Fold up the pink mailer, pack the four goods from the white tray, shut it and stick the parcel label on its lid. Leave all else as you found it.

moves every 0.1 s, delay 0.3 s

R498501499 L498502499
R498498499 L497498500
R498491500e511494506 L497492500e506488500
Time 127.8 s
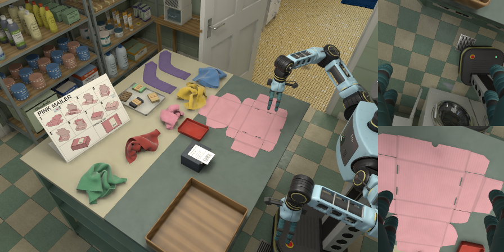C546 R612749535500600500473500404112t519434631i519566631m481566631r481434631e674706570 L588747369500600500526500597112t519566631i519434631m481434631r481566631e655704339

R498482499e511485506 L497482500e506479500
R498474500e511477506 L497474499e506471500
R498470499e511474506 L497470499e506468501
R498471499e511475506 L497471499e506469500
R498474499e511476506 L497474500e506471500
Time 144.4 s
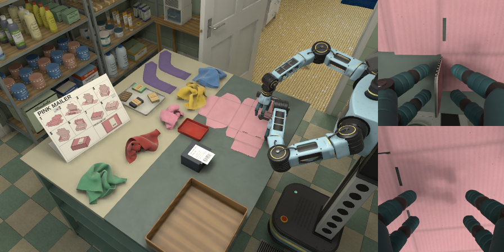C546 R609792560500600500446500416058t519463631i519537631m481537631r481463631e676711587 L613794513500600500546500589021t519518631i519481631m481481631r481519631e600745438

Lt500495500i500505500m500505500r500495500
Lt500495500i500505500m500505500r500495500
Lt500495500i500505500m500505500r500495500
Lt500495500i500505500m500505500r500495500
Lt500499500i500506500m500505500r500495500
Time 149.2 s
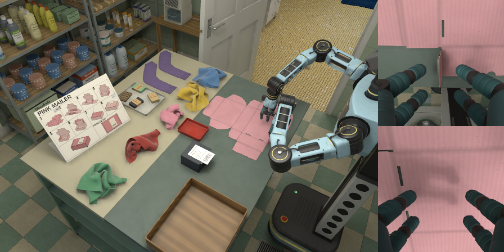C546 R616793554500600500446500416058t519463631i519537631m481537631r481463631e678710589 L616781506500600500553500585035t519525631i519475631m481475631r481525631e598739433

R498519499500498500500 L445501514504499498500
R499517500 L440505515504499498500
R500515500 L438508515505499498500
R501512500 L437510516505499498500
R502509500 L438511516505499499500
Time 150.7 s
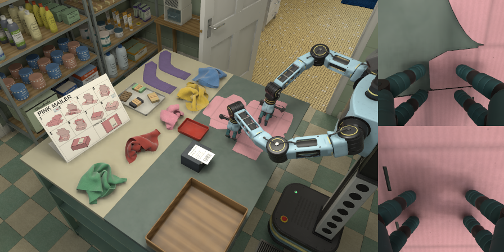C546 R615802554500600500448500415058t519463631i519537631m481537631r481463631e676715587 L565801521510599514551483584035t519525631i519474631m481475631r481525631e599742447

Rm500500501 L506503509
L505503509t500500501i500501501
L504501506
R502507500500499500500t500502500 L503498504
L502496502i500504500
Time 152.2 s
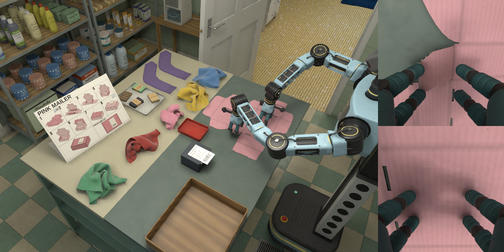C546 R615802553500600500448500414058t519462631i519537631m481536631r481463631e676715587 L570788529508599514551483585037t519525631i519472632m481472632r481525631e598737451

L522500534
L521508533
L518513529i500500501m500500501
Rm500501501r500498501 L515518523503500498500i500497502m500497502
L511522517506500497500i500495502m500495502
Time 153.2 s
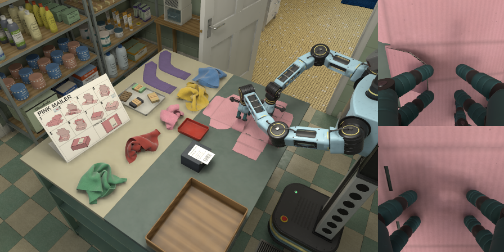C546 R615802554500600500449500414058t519464631i519538631m481538631r481465631e676715587 L582794548513597521550475583029t519525631i519480630m481479630r481525631e602740465

Rm500501500 L499502497i500497500m500500499
L494487489503500498500
Rm500501500 L487472478503500497500
L481464468
Rr500496501 L478466464i500501500
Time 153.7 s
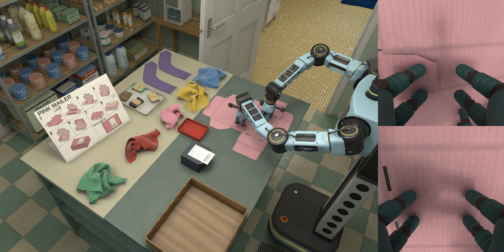C546 R615802554500600500448500414058t518463631i519537631m481537631r481463631e676715587 L581797547517594529548466581036t519525631i519473631m481474631r481525631e602743460

L482468470501500499500i500502500m500500501
Rt500502501 L488470480
L494477490
L498488496i500501500
hold
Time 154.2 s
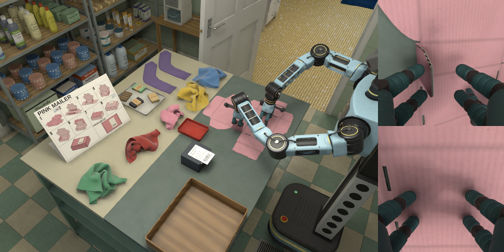C546 R615802553500600500448500414058t518463631i519537631m481537631r481463631e676715587 L573783534519593533547462580036t519525631i519473631m481474631r481525631e598739449

hold
hold
Rt500503500r500497500
Rm500502500
L500500501
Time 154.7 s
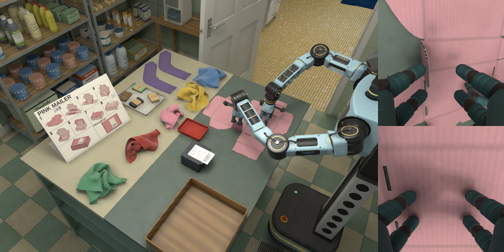C546 R615802553500600500449500414058t518463631i519537631m481537631r481463631e675715587 L573780533519593532547462580035t519525631i519474631m481474631r481525631e597738448

hold
L500500501
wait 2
R501498504499500501500t500512500i500488500m500489500r500511500 L509501501497490500500t500511500i500489500m500489500r500511500
R501488508498500501500t500511498i500484498m500484498r500516498 L518501502494479499500t500521500i500480500m500479500r500521500
R500476515497500502500t500521495i500468491m500468491r500532491 L528501503491467498500
R499467520497500502500t500529489i500458480m500458480r500543480 L534501503489461498500
R499466526497500503500t500522492i500470486m500469486r500531486 L538501502488457497500
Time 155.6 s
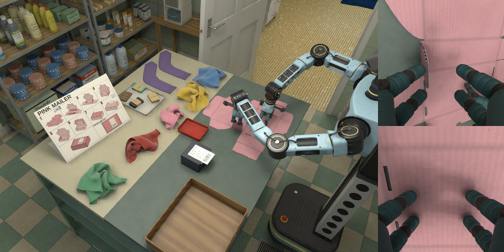C546 R615802554500600500449500414048t518468631i519532631m481533631r481467631e676714588 L574780534518593532543464583046t519531632i519469632m481469632r481530631e597738447

R498471532496500502500t500488505i500519507m500518507r500481507 L538501502488456497500
R497479537496500502500m500520508 L537502503488455497500e504506515
R497488529 L527501503491467498500
R499495517r500491502
hold
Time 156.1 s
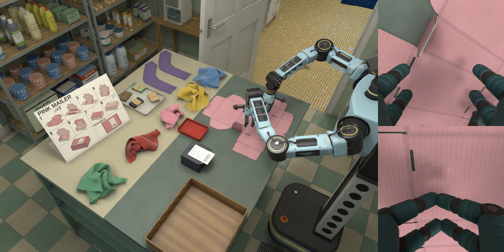C546 R614790564497600495449494414009t518484629i519509626m481511627r481488627e684710594 L587781535505597523488478597076t519546631i519454631m481454631r481546631e598739448

hold
hold
hold
R501499501 L502499500500499500500
R500498505 L506499499499494500500
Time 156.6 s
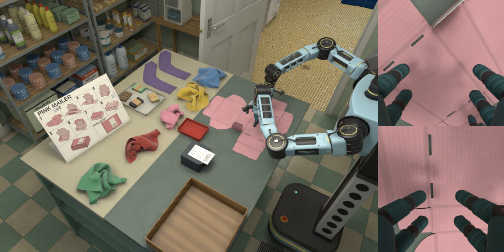C546 R613788570496600493449492415034t518475631i519525631m481525631r481475631e685710595 L592781535501598518467484593076t519546631i519454631m481454631r481546631e598740450

R499497512499500501500 L512499499497486499500
R497497523 L521501500494475498500
R497499534498500502500 L529503502491465497500
R496502541497500502500 L532508505489458497500
R496506543497500502500 L531513507488458497500
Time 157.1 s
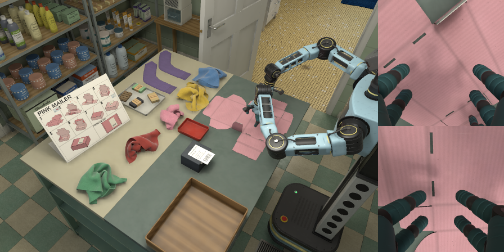C546 R612787572496600493449492415034t518475631i519525631m481525631r481475631e686710596 L594781535501599516458486590076t519546631i519454631m481454631r481546631e599741452

R496515539497500502500 L525521508491467498500
R496523533497500503500 L518527508494479499500
R497528522 L510531508
R497529513498500502500 L505531508499496500500
R498525505499500502500 L502530507
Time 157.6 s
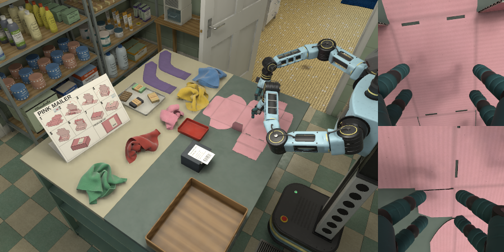C546 R610790589494599488449486415034t518475631i519525631m481525631r481475631e688716598 L606787538500600502417499556076t519546631i519454631m481454631r481546631e603744462

R499521500 L501526506
R499514497 L501521503
R498509495 L501516501
R497504493 L501513499
R496503490 L500511499
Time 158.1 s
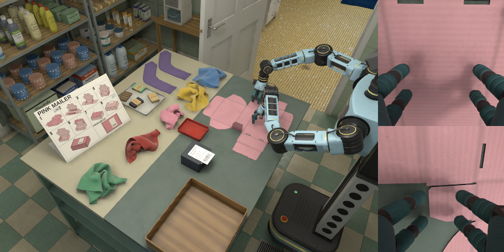C546 R609801594491598485450483415034t518475631i519525631m481525631r481475631e686722597 L607799541500600499414500551076t519546631i519454631m481454631r481546631e606748465

R495503490 L500509499
R495503491
R496501494 Li500499500
R497498496
R498496498t500503500r500503500
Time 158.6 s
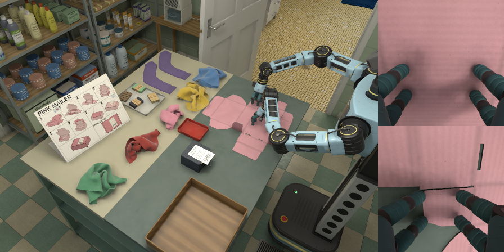C546 R608801591491599486449484415036t518473631i519525631m481525631r481473631e684722595 L608802541500600500414500552076t519546631i519454631m481454631r481546631e606749465

R499492499t500504500
R499486498r500504500 L500509499
R498481496r500504500
R495477492499500500500t500504499r500504499 Lm500501500
R493475488t500505499r500505499
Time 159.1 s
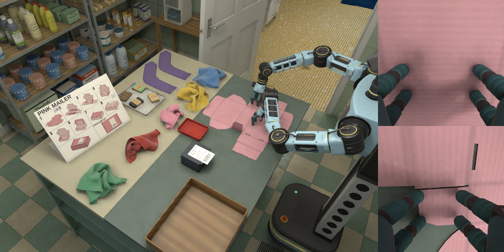C546 R607800590491599486449483415036t518473632i519525631m481525631r481472631e685721595 L608802542500600500414500552076t519546631i519454631m481453631r481546631e606749465

R490475483
R487476478 Lt500501500r500501501
R484480473t501506498r500506499 Lm500501501
R482485469
R480492466 Lt499501500m500501501
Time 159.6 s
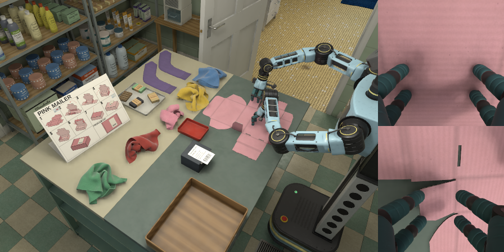C546 R605790587491599486449483415036t518473632i519525631m481525631r481473631e684717595 L608802542499600500414500552076t519546631i519454631m481453631r481546631e606749465

R479500465t500505499
R480508467t500502500 Li500499501r500501500
R483513471t500499501r500499501
R486518477496500502500t500497501r500497502
R490523483494500504500t500495502r500495502 Lt500501500i500499501
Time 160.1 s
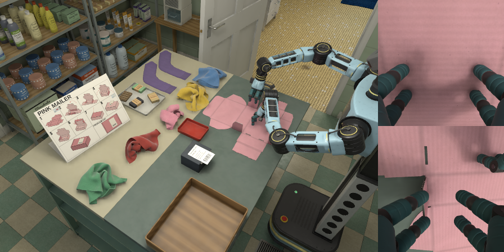C546 R597785574491599486449484415028t519481629i519525631m481525631r481481629e676715588 L608802541500600500414500552076t518547631i519454631m481454631r481546631e606749465

R494528489492500505500t500493502r500493502
R498530496491500505500t499492502r500491502
R501528501491501505500t499489502r500489502
R501519502491500505500t500495501r500492501
R501510500494500504500t500499500r500495501 Lm500502501
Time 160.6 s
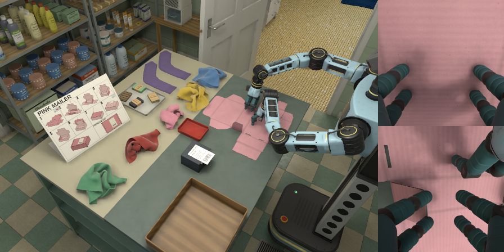C546 R592792566488597480450476417027t519482629i519525631m481525631r481482630e674722585 L608802541500600500414500552076t518547631i519454631m481454631r481546631e607749465

R501502502t500501500
R507487511497500502500t500501500
R513472522496500502500t500501500 Lt501500500
R520464533 Lm500502500r500502501
R523465536r500500499 Li500499500
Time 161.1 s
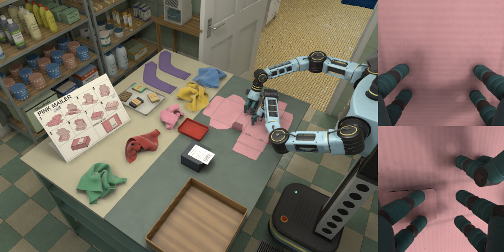C546 R593798567482594471452466419035t518474631i519525631m481525631r481474631e677725588 L608802541500600500414500552077t518547631i519454631m481453631r481546631e606749465

R519468530r500502499
R512470520r500503499
R506478510
Lt499500500
hold
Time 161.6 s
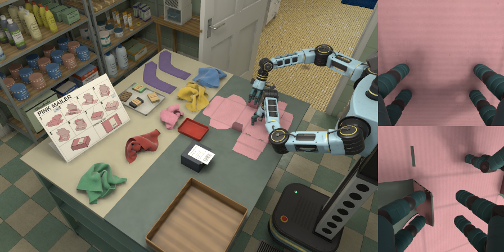C546 R600784579480593468452462421035t518474631i519525631m481525631r481472631e687719597 L608802541500600500414500552077t519547631i519454631m481453631r481546631e606749465

hold
Lr500503500
Lm500503500
hold
hold
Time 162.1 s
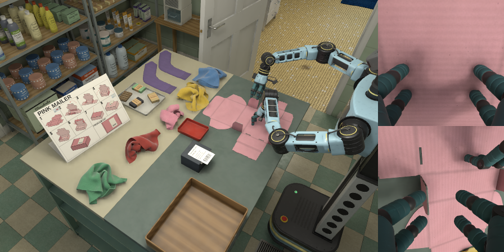C546 R601780581481593468452463420035t518474631i519525631m481525631r481474631e687718598 L608802541500600500414500552077t518547631i519454631m481453631r481546631e606749465

R498501500
hold
Lt501499500i500498501m500503501
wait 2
R515499496501500500500e512492508 Le501502500
R530498492503500499500
R548499488504500498500
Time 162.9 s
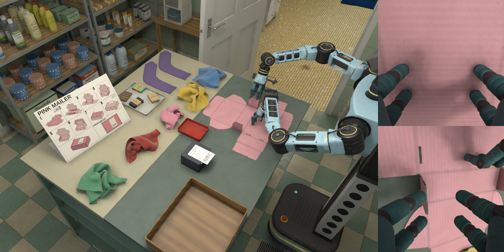C546 R601780581481593468452463421035t518474631i519525631m481525631r481474631e687718597 L608802541500600500414500552076t519546631i519454631m481453631r481546631e606749465

R557502486504500497500
R563506485504500496500
R564510484505500495500 Lt499500501
R565512484505500495500
R564514484505500495500 Li500498500r500504500
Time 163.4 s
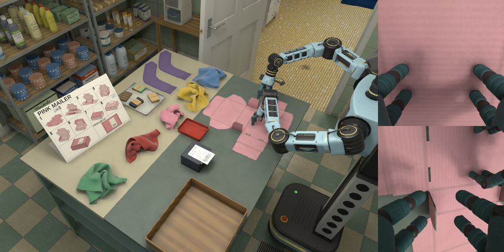C546 R619781576482595473451468419035t518474631i519525631m481525631r481474631e702713605 L608802542500600500414500552076t519546631i519454631m481453631r481546631e606748465

R561520484504500496500
R556527484504500496500 Lm500504500
R543534486504499496500 Lr500501500
R529538489504499496500 Lt500498500i500503500m500505500r500496500
R515537492503500497500e492509499 Lt500494500i500510500m500510500r500489500
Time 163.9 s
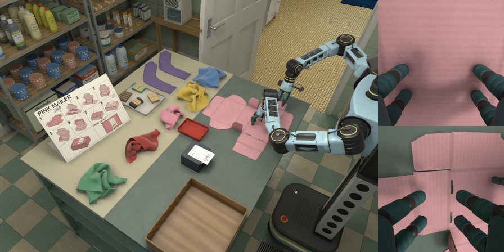C546 R643786571486597480450476417035t518474631i519525631m481525631r481474631e720713609 L608802541500600500414500551076t519546631i519454631m481453631r481549631e606748465

R506531494502500497500e488507500 Lt500493500i500511500m500511500r500489500
R501521495e488504499 Lt500494500i500509500m500509500r500491500
R498512495501500499500 Lt500496500i500506501m500506501r500494501
R497506493 Lt500498501i500504501m500503501r500497501
R495505491 Li500502501m500502501r500498501
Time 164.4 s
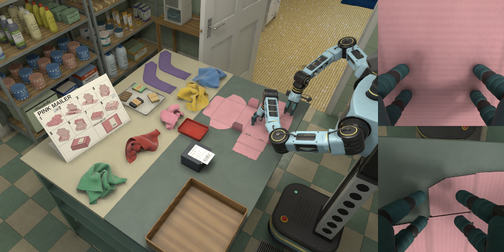C546 R653801567490598484449482416035t518474631i519525631m481525631r481474631e719717609 L608802542500600500414500551074t519545631i519455631m481455630r481545631e606748465

R495505490 Lt499500500m500501500r500498500
R495504491t500502500i500496500m500496499r500503500 Li500501500m500500501r500499500
R496502493t500506499i500491498m500491498r500509498 Lt500501500
R498500496t500509498i500488497m500487497r500514497 Li500500501m500499500
R498497497m500491497 Lr500500501
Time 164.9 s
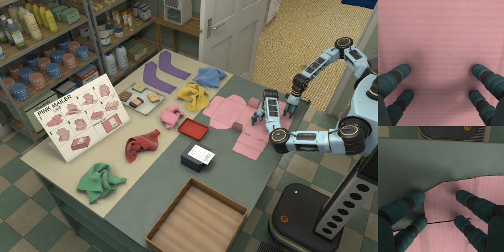C546 R652801565492599486449484415036t518473631i519525631m481525631r481473631e716717608 L608802542500600500414500552073t519544631i519456631m481456631r481545631e606748465

R499493498t500506499i500498499m500497499r500509498
R497486496t500503500i500503501m500503501r500506499
R496481494t500502500i500506502m500505502r500504500 Lr500501500
R494477490t500501500i500506502m500506502r500503500
R492475487i500505501m500505501r500503499
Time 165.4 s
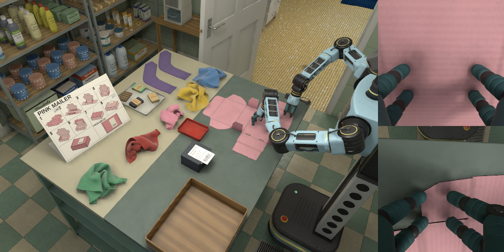C546 R652800565491599486449483416023t518475630i519515628m481514628r481475630e716716609 L608802542499600500414500552073t519544631i519455631m481456631r481544631e606748465

R489475483t500502500m500504501
R487476479t500502500i500503501r500504500
R484480474t500504499i500499500m500499500r500506499e476489494
R482485470t500508498i500495499m500495499r500511498 Lm500499501
R480492467t500509498i500494498m500494498r500512497 Li500499500
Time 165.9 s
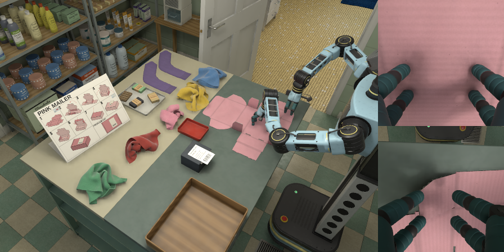C546 R649791561491599486449483416034t518471631i519522630m481521630r481472631e714713608 L608802542499600500414500552073t519544631i519455631m481456631r481545631e606748465

R479500465t500509498i500494498r500513497
R479509467t500506500m500497499r500510499
R482514471t500499501i500500501m500501500r500502500
R486518477496500503500t500495502i500503501m500503501r500497502
R489522482494500504500t500494502i500505501m500505501r500495502
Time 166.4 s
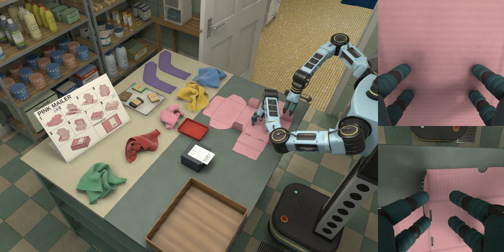C546 R642785549492599486449484415018t518482628i519516629m481516629r481482628e700710604 L608802542500600500414500552073t519545631i519455631m481456631r481545631e606748465

R494526489492500506500t500493502i500505501m500505501r500494502
R497529496490500506500i500504501m500504501r500493502
R501526501490500506500t500491503i500503501m500503501r500492502
R501518502491500506500t500495501i500505501m500505501r500492502
R501510501t500497501r500493502
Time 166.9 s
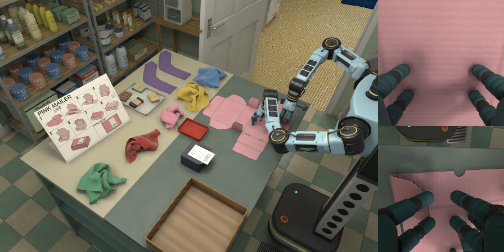C546 R637793540488597480450477417022t518482629i519520630m481520630r481483629e695716602 L608802542500600500414500552073t519544631i519455631m481456631r481545631e606748465

R501502502497500502500t500497501r500497501
R506487511497500502500i500501500r500497500e518492507
R513472521496500502500
R519464532
R522466535r500500501
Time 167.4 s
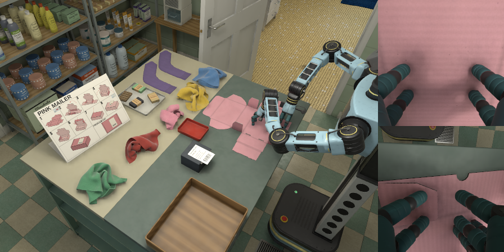C546 R637798540482594471451466420033t518476631i519525631m481525631r481476631e701719605 L608802542500600500414500552073t519544631i519455631m481456631r481545631e606748465

R518469529r500501500
R512471520t500501500
R506478510
hold
hold
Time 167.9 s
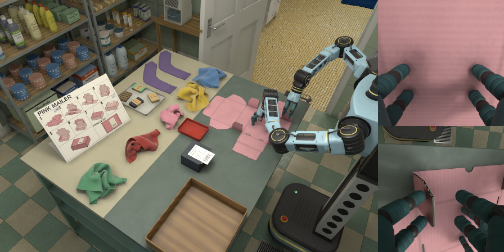C546 R644785553480592468452462421035t518474631i519525631m481525631r481474631e719714609 L608802542500600500414500552073t519544631i519455631m481456631r481545631e606748465

hold
hold
hold
R509498492493496503500
R519497484486492506500
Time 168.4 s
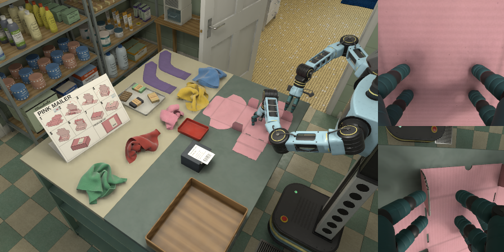C546 R645781554480593468452462421034t518475631i519525631m481525631r481475631e721713609 L608802542500600500414500552073t519544631i519455631m481456631r481545631e606748465

R530496475478488510500
R535498470473486512500
R533510471471484513500
R526524477472485512500
R515534486480489509500
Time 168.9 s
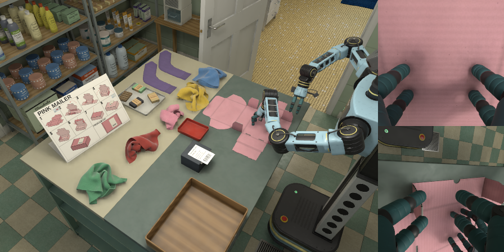C546 R654779547477582447465443426034t518475631i519525631m481525631r481475631e733718609 L608802542500600500414500552073t519544631i519455631m481456631r481545631e606748465

R505534495
R495524502
R487511507499501500500
R482496509500505500500
R481486509500510500500
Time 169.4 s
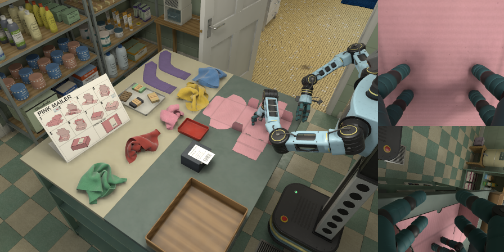C546 R660790541478563425483422440034t518475631i519525631m481525631r481475631e737725608 L608802542500600500414500552073t519544631i519455631m481456631r481545631e606748465

R479480509501513500500
R477480511501515500500e503489501
R473482512500515500500r500499500
R470485513500515500500
R469490513r500498501
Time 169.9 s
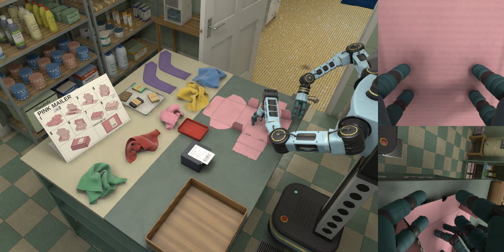C546 R652786545469563429475422442034t518475631i519525631m481525631r481475631e736724608 L608802542500600500414500552073t519545631i519455631m481456631r481545631e606748465

R469494514r500497501
R470498514500502501500r500496501
R470502514r500495501
R472506513r500494501
R475509511r500493501
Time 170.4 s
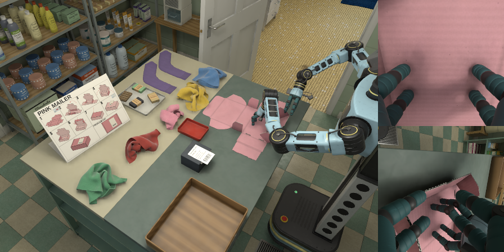C546 R641781550460563433467422446034t518475631i519525631m481525631r481478630e731722609 L608802542500600500414500552073t519545631i519455631m481456631r481545631e606748465

R481510507r500492502
R487510503t500497500
R492508497t500494501r500493501
R497504492t500491502r500493501
R506497484t500488503
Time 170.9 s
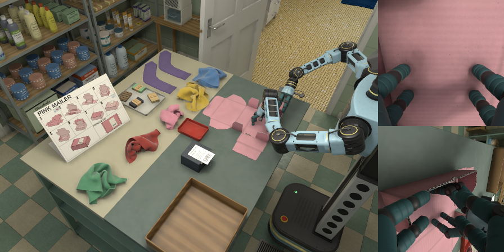C546 R632783555460563433468422446027t518481629i519525631m481525631r481476631e723724609 L608802542500600500414500552073t519545631i519455631m481456631r481545631e606748465

R516492478500500500500t500487503
R526490473t500488503
R531489473t500492501
R530481480t500501500
R524474487t500505499
